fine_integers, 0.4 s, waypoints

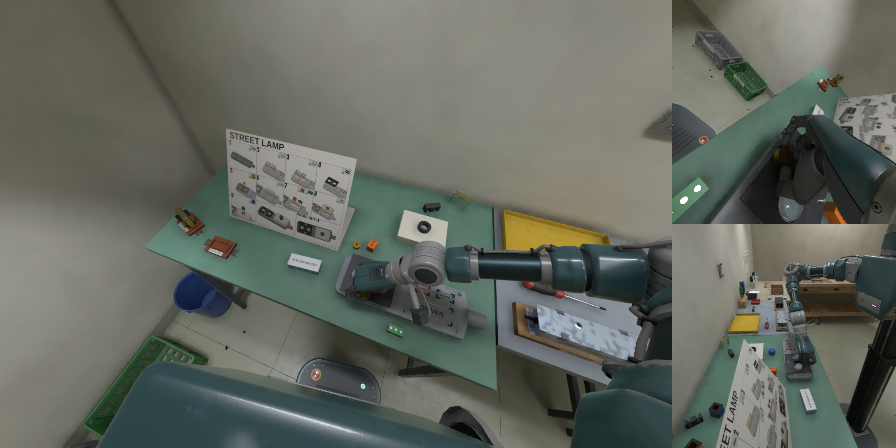R 333 -27 896, 3 2 -100, -10 99 2, 13, tips 10 27 107, 25 67 109, 6 45 69, -10 42 62, -21 41 56. Base. Camera 124 11 1511, 56 12 -82, 20 -98 0
33259,-2656,89585,-1627,31107,303,1332,980,2748,10662,2472,6674,10856,640,4486,6908,-978,4184,6206,-2106,4054,5569,0,0,0

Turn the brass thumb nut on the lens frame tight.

33303,-2671,89589,-1621,31102,301,0,1059,4161,10462,2392,5207,10458,641,4486,6830,-983,4180,6118,-2076,4057,5580,0,19,-5
